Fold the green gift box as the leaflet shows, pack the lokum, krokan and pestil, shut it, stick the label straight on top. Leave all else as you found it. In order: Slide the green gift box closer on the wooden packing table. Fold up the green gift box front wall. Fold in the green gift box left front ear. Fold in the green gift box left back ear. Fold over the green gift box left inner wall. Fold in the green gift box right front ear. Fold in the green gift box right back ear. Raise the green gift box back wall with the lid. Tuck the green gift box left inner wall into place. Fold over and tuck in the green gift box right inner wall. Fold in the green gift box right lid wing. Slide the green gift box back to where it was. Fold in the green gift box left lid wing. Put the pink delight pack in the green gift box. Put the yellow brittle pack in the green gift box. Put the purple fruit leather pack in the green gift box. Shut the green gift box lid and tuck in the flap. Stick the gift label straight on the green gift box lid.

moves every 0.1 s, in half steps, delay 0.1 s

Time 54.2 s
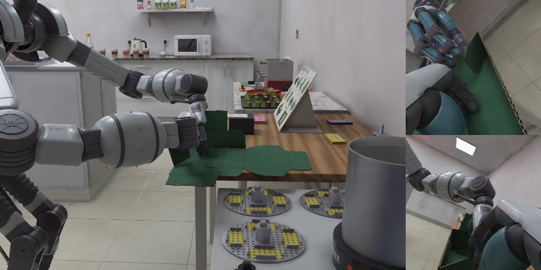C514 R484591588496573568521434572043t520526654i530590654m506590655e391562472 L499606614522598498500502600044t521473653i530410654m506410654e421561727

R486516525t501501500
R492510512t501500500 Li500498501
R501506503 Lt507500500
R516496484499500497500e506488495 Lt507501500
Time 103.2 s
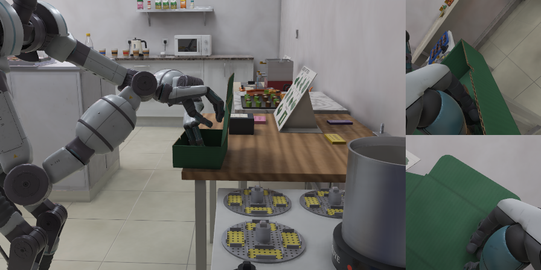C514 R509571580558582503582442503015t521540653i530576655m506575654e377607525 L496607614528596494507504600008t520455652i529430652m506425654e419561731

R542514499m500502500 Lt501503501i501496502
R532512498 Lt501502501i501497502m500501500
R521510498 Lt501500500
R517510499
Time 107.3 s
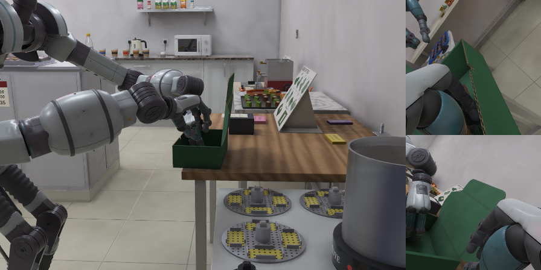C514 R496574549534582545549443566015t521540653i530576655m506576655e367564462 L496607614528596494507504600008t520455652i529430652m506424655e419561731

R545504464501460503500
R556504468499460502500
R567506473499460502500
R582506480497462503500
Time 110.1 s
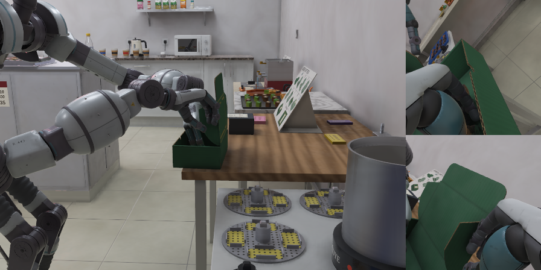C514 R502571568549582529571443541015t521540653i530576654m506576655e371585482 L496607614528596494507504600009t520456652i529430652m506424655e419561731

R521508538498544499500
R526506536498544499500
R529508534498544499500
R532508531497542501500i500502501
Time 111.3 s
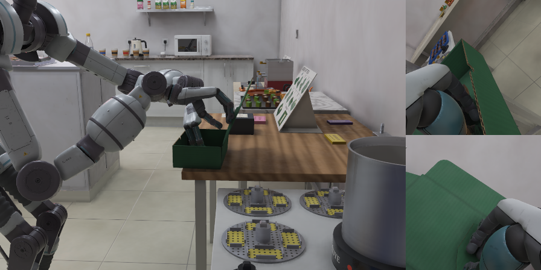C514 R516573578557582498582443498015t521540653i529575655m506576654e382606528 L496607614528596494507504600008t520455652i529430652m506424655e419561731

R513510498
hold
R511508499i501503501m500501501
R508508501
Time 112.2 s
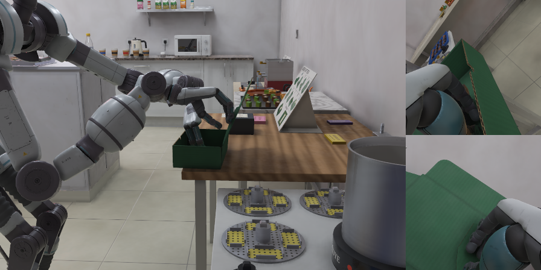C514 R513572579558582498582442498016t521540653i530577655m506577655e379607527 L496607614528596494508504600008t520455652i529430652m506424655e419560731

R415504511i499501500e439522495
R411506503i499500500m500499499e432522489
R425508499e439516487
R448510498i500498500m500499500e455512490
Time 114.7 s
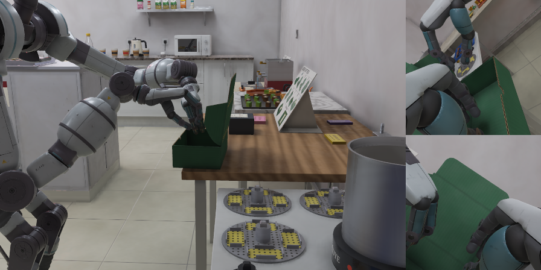C514 R491574580556583499583444502015t521540653i530576655m506576655e364611523 L495584618525595483487521597020t521462653i530422655m506421654e414555740

R514512517486472512500 L512464561479518514500
R515510519483468514500 L516480568481528513500
R515512519483466514500 L518488571482532511500
R515514519484466516500 L519494571482534511500
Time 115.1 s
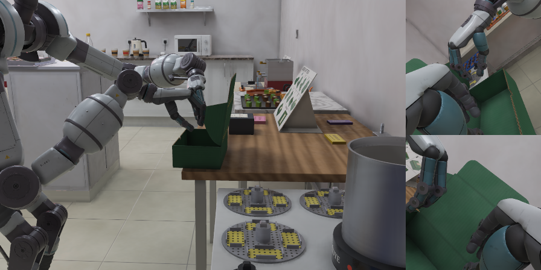C514 R493576584549587500584452525015t521540653i530576655m506576655e373604513 L497578629514593467500534594020t521462653i530422655m506421654e410554744

R515514519484466516500 L527496574481534513500
R517512520484466516500 L545502577481528515500
R517512520484464516500 L565508579481520515500
R517512520484464516500 L580516580481514515500e547500452
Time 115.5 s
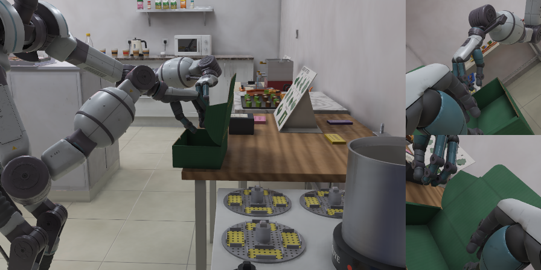C514 R496579588540592499580466549015t521540653i530576655m506576655e384595505 L504577644498588452514547587020t522462653i530422655m506421654e414557739

R517514520484466516500 L586514573481510513500e560490443
R517516520484466516500 L594502555487506508500e571476434
R519524519485466514500 L599486533492504506500e584462422
R527546515488472513500 L601480505e592448409
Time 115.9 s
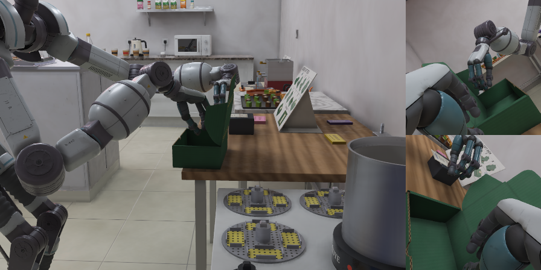C514 R498582592532595497570479568015t521540653i530576655m506576655e393589502 L520577655491582443514557581020t521462653i530422655m506421654e424555730

R537572508491478510500 L597484485e590442403
R542590501 L577490476e571448415
R540594494499496502500 L550498480e547460437
R527578496 L525500489
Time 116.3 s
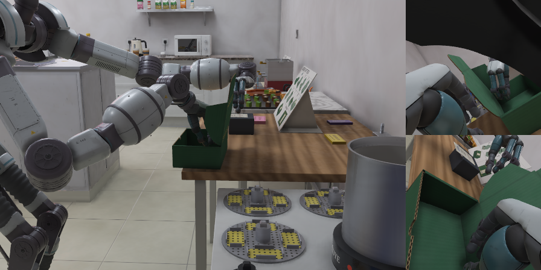C514 R506599593527596495562487577015t521540653i530576655m506576655e398586504 L538575653489581443514559580020t521462653i530422655m506421654e442543709

R515554499
R506540500 L500500500
R504534499
R505538497
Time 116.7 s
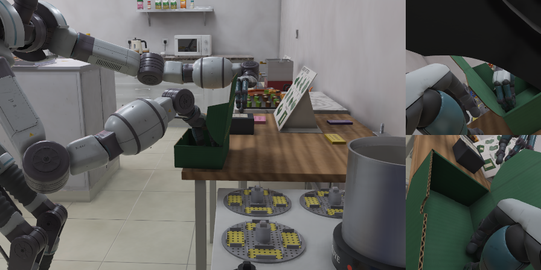C514 R508605593527596495562487577015t520541653i530576655m506576655e396588505 L538574652490582443515558580020t521462653i530422655m506421654e443542707

R507542498t501499501
R507544498
Rt502497502 L508508501
hold
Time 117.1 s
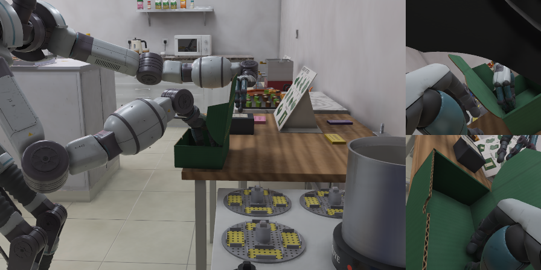C514 R508605592527596494562487577013t519542652i530576655m506576655e396588505 L538574652490582443515558580020t521462653i530422655m506421654e443542707

Rt504496502
Rt504495502
hold
Rt504494502
Rt505494503 L511508499
L515510500
Rt505494503
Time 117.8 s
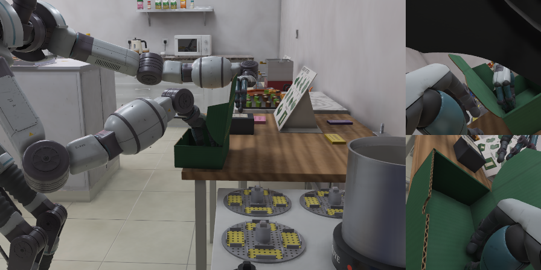C514 R508605593527596494562488577014t520542653i530576655m506576655e397588505 L538574652490582443514558580020t521462653i530422655m506421654e444542706

Rt505493502
Rt506493502
Rt506492502
Lt500499500i500502500
R507542498 L514506488
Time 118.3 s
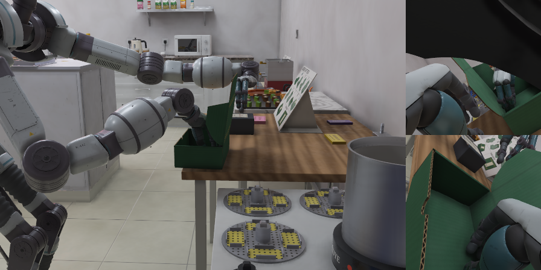C514 R508605593527596494562488577014t520541653i530576655m506576655e397588505 L539574652490582443515558580020t521462653i530422655m506421654e444541706

R507540498t506492502 L523504474t500495499i500504499m500502500
Rt506492501 L518504451t500499500i500501500
R506540495 L500504433t500498500i500502500m500501500
Rt506492501 L475504448t500501500i500499500m500501500
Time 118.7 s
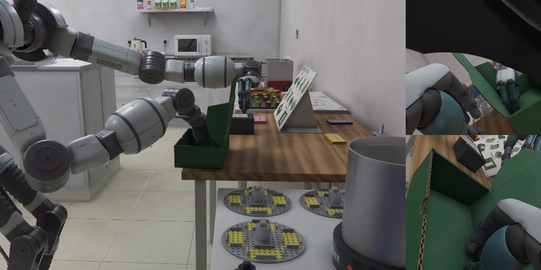C514 R508605593527596494562488577015t521540653i530576655m506576655e397588505 L541574646490582443514558580016t522459653i530425655m506423654e446540702

Rt506492502 L459498485t500501500
Rt505490503 L447500515500488500500e434550597
Rt501498501i500497499m500499499 L442502517497474501500e410556618
Rt501503499i500495498m500499499 L442504511497464501500
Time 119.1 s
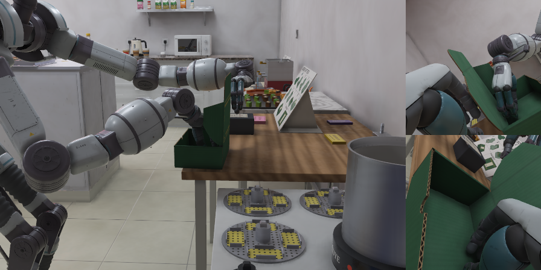C514 R508605592527596494562487577015t521540652i530576655m506575654e397588505 L532573642493583444511556582016t521460653i530424655m506424654e439549712

Rt501506499i500494498m500498499 L451502501497460501500
Rt502507499 L463502492498460499500i500499500
Rt503509498i500496499m500498499 L466502487497460501500
Rt503506499 L468502482496460501500
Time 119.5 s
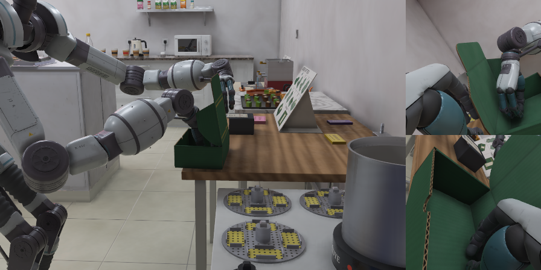C514 R508606592528596494562487577003t519547650i530569652m506572653e396588505 L522573642510583445485556581015t521460653i529426654m506424654e416558736

Rt503502500i500499500 L471500478496458499500i501497501e433500565
Rt503499501i500502501m500502501 L473500473498458499500i501496501
Rt503497502i500503502m500503502 L476500469498458499500
Rt503495503i500505502m500504502 L479500466498462499500i500495502
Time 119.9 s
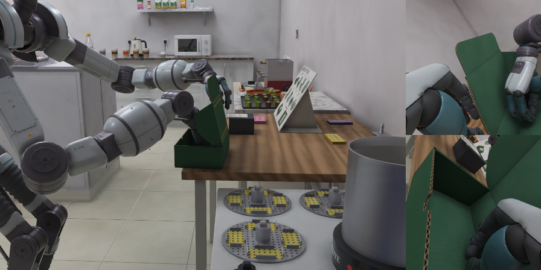C514 R508606593529596495562485577000t519549650i529568652m506571653e395589505 L517572638523583449465556575015t521460653i530426654m506424654e407557745

Rt502494503i500506502 L485500468498468499500i500494502
Rt502493503 L489500469498472499500i501493502
Ri501506502m499502500 L493500468498474499500i501493502
Rt502491503i501507502 L494502467500474500500e490546480
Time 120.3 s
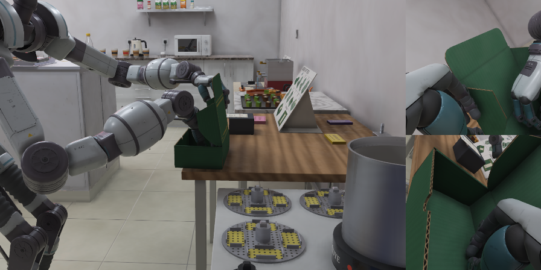C514 R508606593528596495562486577001t519550650i529569652m506574654e396588505 L514572633536582455448557563017t521460653i530424655m506424654e402552752

Rm500502500 L500504468500474500500i501495501e483588455
L504506468500470500500e475622427
L508504467500462500500e477628407
Ri500506502 L511506466500458500500i500498500e483622394
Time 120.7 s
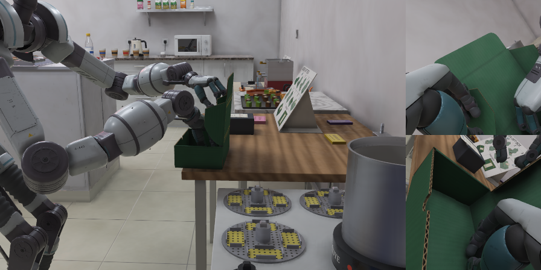C514 R509606593528596495562486577002t520550650i530570652m506576654e396588505 L514572627542582462438557554018t521460653i530421655m506424654e400565745

L515506465503456499500i500499500e489608388
Rt502490503 L519508466503456499500e496594381
L523508467502456501500i500499500
L530510472502466501500i500500499
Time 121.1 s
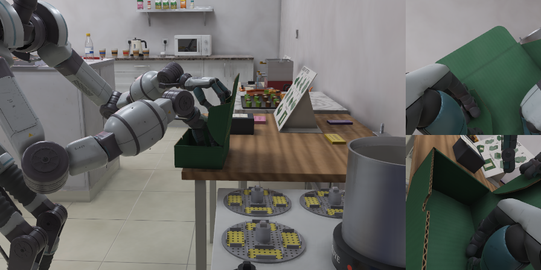C514 R509606593528596495562486577003t519549650i530570652m506576654e396588505 L517572620552582477424557531018t521460653i530422655m506424654e398590718

L541510477i500501500
L542512486
Rt502491503 L533512494500498500500
L524510497
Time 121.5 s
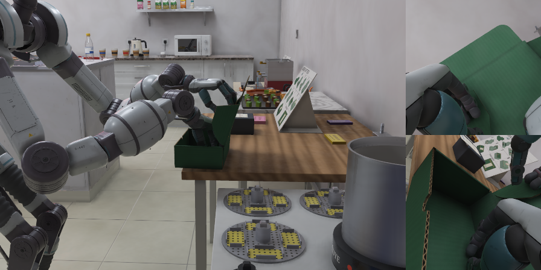C514 R509606593528596495562486577003t519549650i530570652m506576654e396588505 L523573617554582482422557526016t521460653i530423655m506425654e401593708

L517508499m500498501
L515508499m499497501
hold
Ri500505502
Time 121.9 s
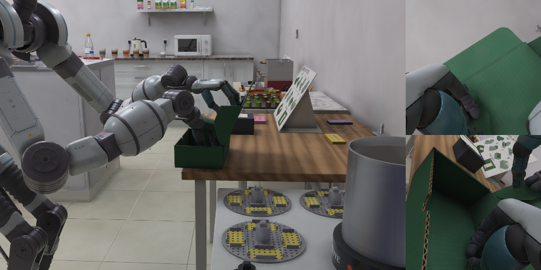C514 R509606593528596495562486577003t519549650i530570652m506576654e396588505 L525573617554582482422557525016t521460653i530424655m505424654e402593707

Li499499500m500498501
L506506500
L504506501
L491504503
R503532497499500502500 L471502505
L446502512i501500500
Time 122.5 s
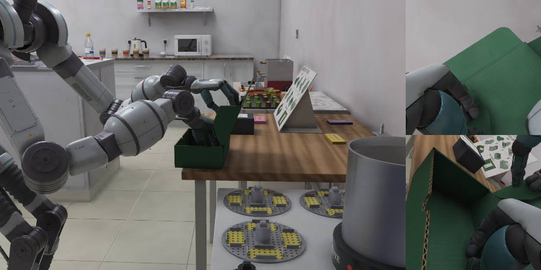C514 R509606593528596495562486577003t519549650i530570652m506576654e396588505 L523573617555582482422558525017t521460653i529423655m505423655e401593708

L426502516
L415504523m501499500e442510543
L416506528m500501499e438506550
L432508529e446502546
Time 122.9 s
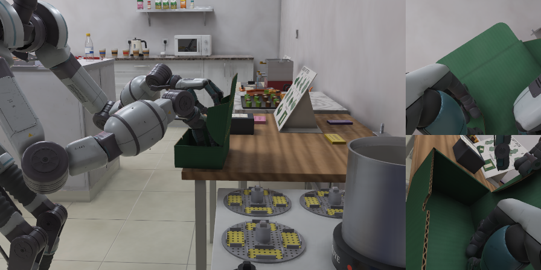C514 R509606593528596496562486577003t519549650i530570653m506576654e396588505 L505573622555582482422558525017t521460653i530424655m506422655e389596716

L453508523
L477508512
L492506504
hold
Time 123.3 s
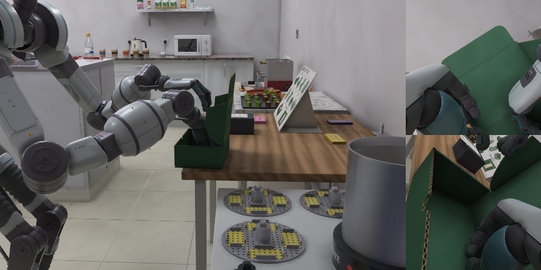C514 R509606593528596496562486577003t519549650i529570653m506576654e396588505 L498573625554582481422557525017t521460653i530424655m505423654e383597720

hold
hold
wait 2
L502504501
hold
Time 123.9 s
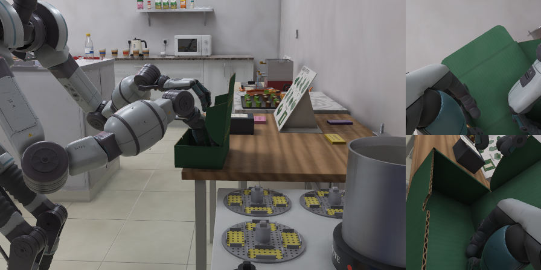C514 R509606593528596496562486577003t519549650i529570653m506576654e396588505 L498573625554582482422557525017t521460653i530424655m505423654e383597721

hold
hold
R513518498 L510504507503502503500
R524506497 L517506518506508508500
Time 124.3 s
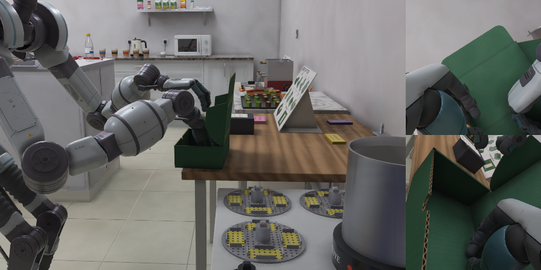C514 R509606593528596496562486577003t519549650i530570653m506576654e396588505 L497573625554582482422557525017t521460653i530423655m505423654e382597721

R547502496 L527510534510514516500
R564502495 L533512548512520523500
R573504496500500500500i500501500 L536512558515522526500
R573504496 L537512562515524526500
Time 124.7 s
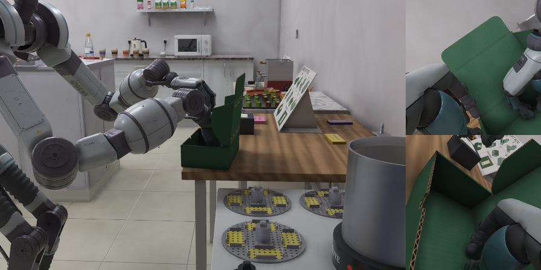C514 R520605592527596495562487578011t521543652i530575654m506575654e403585509 L503575634540590484419544539017t521460653i530423655m505423654e391583734

R573504496 L536512560515524526500
R571504493t500497501 L538512560514524528500
R562504497 L538514560516524528500
R547504498 L538512560517522526500
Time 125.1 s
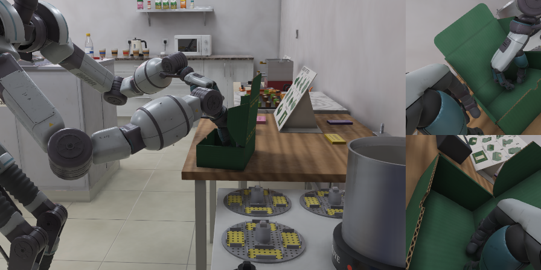C514 R533605591527596495562487578013t521541653i530576654m506575654e412580514 L509578646521597489421524556017t521460653i530423655m505423654e400567743

R519504500 L536514558515522526500
R491504503 L534512553513522525500
R467502504 L527510542512518521500
R453500508 L516504528508510513500
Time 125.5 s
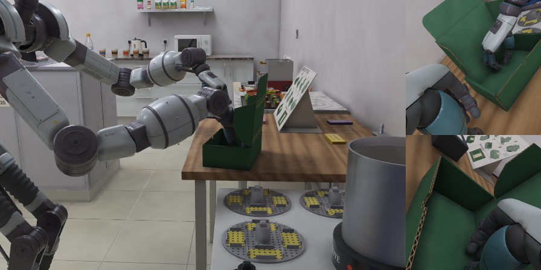C514 R535605592527596495562487578014t520541653i530576654m506576654e413580515 L514580657505600495427507568017t521460653i530423655m505423654e406560744

R456500507t502498500 L507504513505504506500
R467500506
hold
R496500501 L502500501500500500500
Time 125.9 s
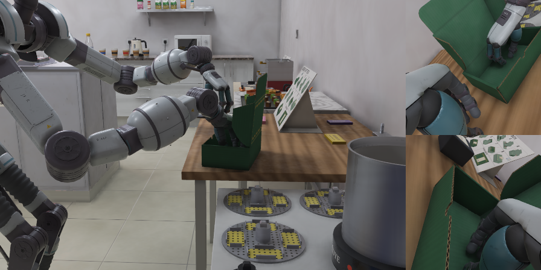C514 R527605593527596495562486578015t522540653i530576654m506576654e408583512 L515581659501600498429502570017t521460653i530423655m505423654e409558743

hold
hold
Rt499500500
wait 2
R497498501 L496500499
R494498500 L494498500
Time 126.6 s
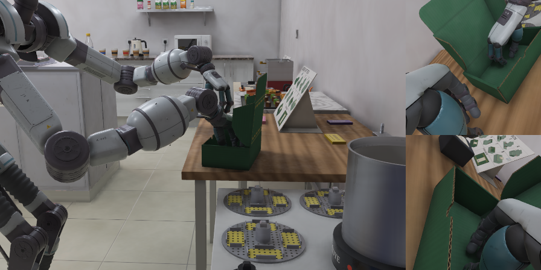C514 R527605593527596495562486578016t521539653i530576654m506576654e408583512 L515581659501600498429502570017t521460653i530423655m505423654e409558743

hold
R498500499
hold
hold
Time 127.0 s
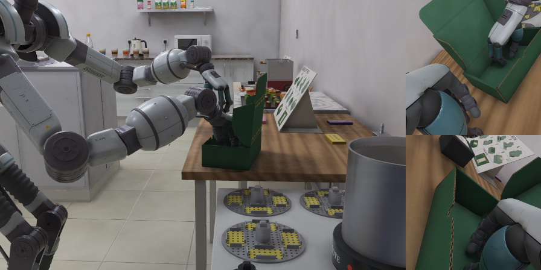C514 R526604593527596495562486578016t521539653i530576654m506576654e407583512 L514580660501600498429502570017t521460653i530423655m505423654e409558743

R500484500t500499500i500502500m500502500 L496500513500496500500t500502500i500499500m500499500
R500460500t500498500m500503500 L489498534500492500500t500505500i500495500m500495500
R500426500i500502500 L479496565500484500500t500508500i500492500m500492500
R495406503 L472496588500478500500t500510500i500490500m500490500
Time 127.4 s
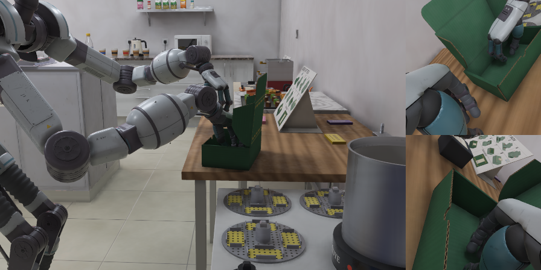C514 R526599593527596495562486578019t521538653i530577654m506578654e409581511 L513580664501600498427502568023t521464653i530420655m505420654e405556747

R472404502 L469496604500474500500t500511500i500489500m500489500
R445418501e501480471 L470498608500474500500t500511500i500489500m500489500
R415448498 L478500608500472500500t500511500i500489500m500489500
R399470489499502502500 L486504609499472502500t500511500i500489500m500489500
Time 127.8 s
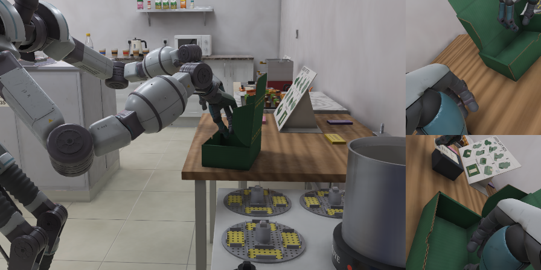C514 R519581593528596495561486578020t521537653i530578654m506579654e410577506 L507579684502600498416503554050t521477653i530407655m505406654e390551760

R397490467501506504500 L500510607501472503500t500512500i500489500m500489500
R409492442504512508500 L512516609502472501500t500512500i500489500m500489500
R423496419505514510500 L525520607502470501500t500511500i500490500m500489500
R431498407505516512500 L532524605502472501500t500511500i500490500m500490500
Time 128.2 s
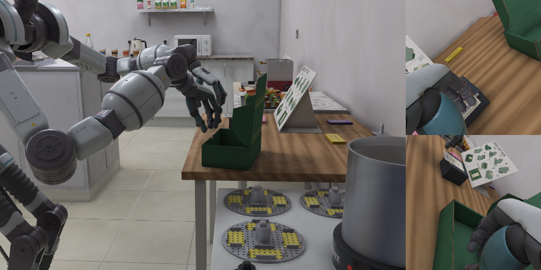C514 R500578585525597495566486574020t521537653i530578654m506579654e397580494 L508581706502600499407502536079t521491653i530392655m505392654e382546766

R437498400503518511500 L538524598500472500500t500511500i500489500m500490500
R437498400503518509500 L536526591500474500500t500509500m501492500
R437498400503518509500 L528522572502480501500e501496503
R437498400505518510500 L520512548503488499500m500498500
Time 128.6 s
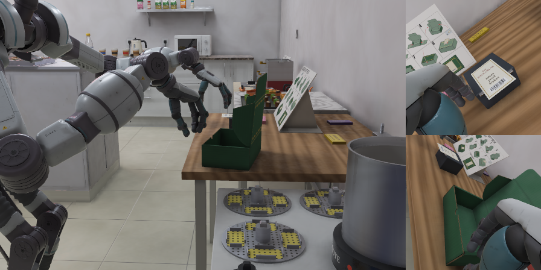C514 R488577568520598496574488567020t521537653i530578654m506579654e386578483 L514585723501600498402502520102t521503653i530381655m505381654e381546767

R437498400505520510500 L512504523503494499500
R437498400503518509500 L504502508
R437498400503518511500
R437496400503518511500
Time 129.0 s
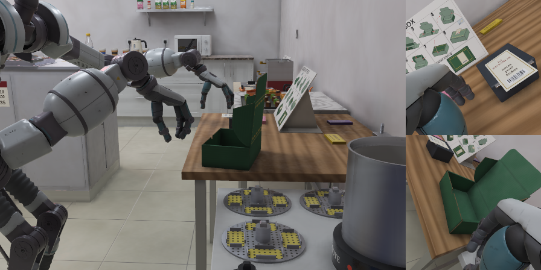C514 R474577546513599497583491555020t521537653i530578654m506579654e364571465 L517587730502600499401502514106t521505653i530380655m506379654e381545767

R437496402503518509500e402452444
R438498403503518509500
R440498405503518509500
R442498410503516509500
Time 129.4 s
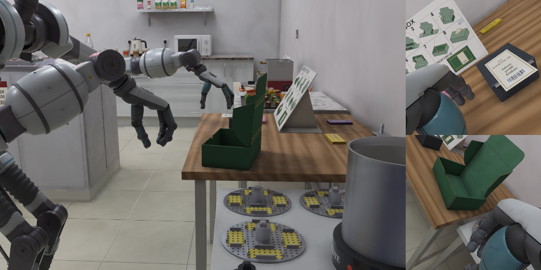C514 R462576529507600499589494546020t521537653i530578654m506579654e348563457 L517587730502600499401502514106t521505653i530380655m506379654e381545767

R455498429502512507500e426462476
R470498450503510505500
R485500474501506504500
hold
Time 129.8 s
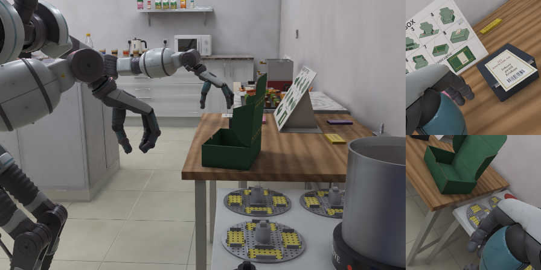C514 R452575514502600501593497536020t521537653i530578654m506579654e331555451 L516587730502600499401502514106t521505653i530380655m506379654e381545767

hold
R500500500
hold
B502501500
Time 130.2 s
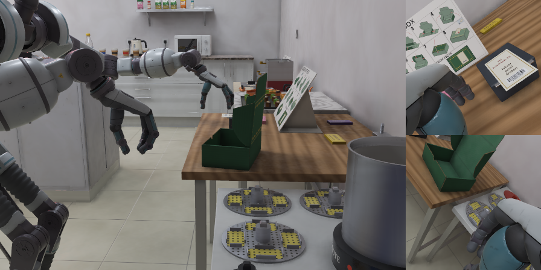C514 R452576513501600500593499536020t521537653i530578654m506579654e332555451 L517587730502600499401502514106t521505653i530380655m506379654e381545767

B510505500
B523510500
B537516500
B549521500
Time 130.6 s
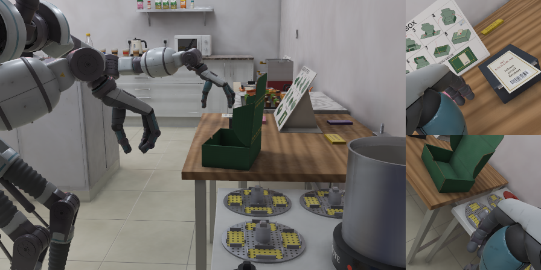C514 R454575514502600501593498536020t521537653i530578654m506579654e335555452 L519586731502600500401502514106t521505653i530380655m506379654e385545768

B556525500
B560526500
B560526500
B558525500
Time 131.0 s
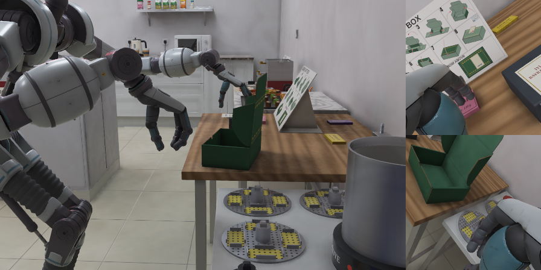C514 R481576524501600500593499536020t521537653i530578654m506579654e364555463 L545587741502600499401502514106t521505653i530380655m506379654e413545778

B551523500
B542519500
B530513500
B517507500
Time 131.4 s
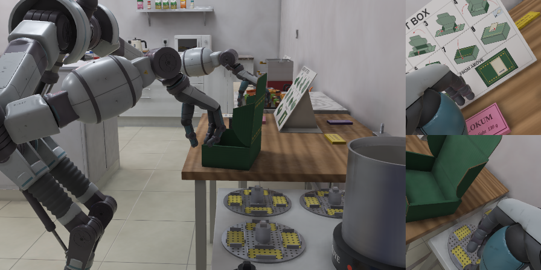C514 R502576532501600500593499536020t521537653i530578654m506579654e382555469 L566588748501600499401501514106t521505653i530380655m506379654e432545785

hold
hold
hold
hold
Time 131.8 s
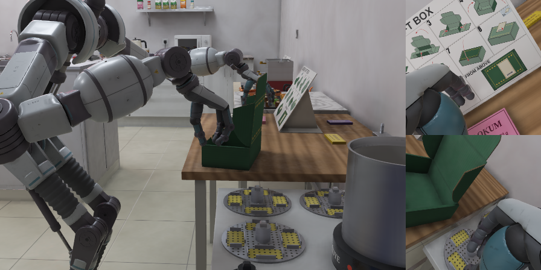C514 R503576532501600500593499536020t521537653i530578654m506579654e383555470 L568587749502600499401502514106t521505653i530380655m506379654e433545786

hold
hold
hold
hold
